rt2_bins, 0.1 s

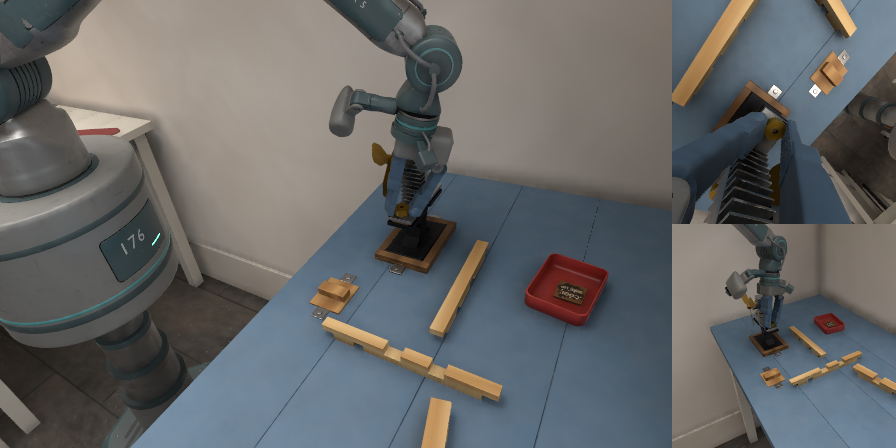R 622 112 921, -24 -2 -97, -96 -10 24, 23. Base. Camera 733 -509 1340, -28 77 -58, 96 25 -12

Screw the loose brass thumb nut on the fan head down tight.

0 128 128 128 128 128 128 229 128 128 128
